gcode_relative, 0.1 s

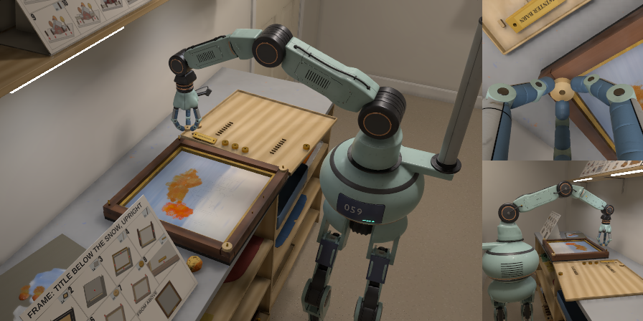R -32 -666 118, 0 1 -100, 91 41 0, 23, tips 0 -19 146, 17 10 146, -17 10 146. Base. Camera 1343 142 1110, -74 -32 -59, -41 91 1

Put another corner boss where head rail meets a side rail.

G91 G1 X2.8 Y-9.8 Z0.5 A0.0 B-0.2 C1.4 S7.9
